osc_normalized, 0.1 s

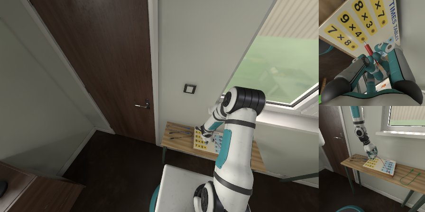R 529 -103 128, 26 -34 -90, 1 -93 36, 15, tips 0 28 100, 23 -8 147, 8 4 144, -8 4 143, -23 -8 147. Base. Camera 19 207 1016, 65 17 -74, 25 -97 0

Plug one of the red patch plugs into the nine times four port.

[0.000, -0.002, 0.000, -0.080, 0.004, 0.083, 1.00, 0.000, 0.000, 0.000, 0.000, 0.000, 0.000, 0.000, 0.000, 0.000, 0.000, 0.000, 0.000, 0.000, 0.000, 0.000, 0.000, 0.000, 0.000]
